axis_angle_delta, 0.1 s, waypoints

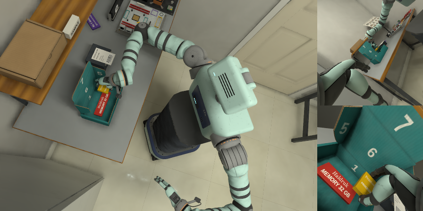R 512 -247 925, 0 0 -100, 86 -51 0, 52, tips 12 11 104, 18 77 107, 3 75 105. L 345 301 953, 26 -36 -89, -40 80 -44, 81, tips 13 11 103, 18 -89 104, 4 -89 106. Base. Camera 526 169 1961, -25 -24 -94, -95 25 19

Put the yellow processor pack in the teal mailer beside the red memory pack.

right position: 0.0 0.0 -2.8; gripper: 3.7; thumb: -0.1 1.0 -0.1; index: -0.1 0.0 0.0; middle: 0.0 -0.9 -0.1
left position: 0.0 0.0 0.0; rotation: -0.18 0.51 0.84 0.7; thumb: 0.0 -0.1 0.1; index: 0.0 0.0 0.0; middle: 0.0 0.1 0.0
base: 0.0 0.0 0.0
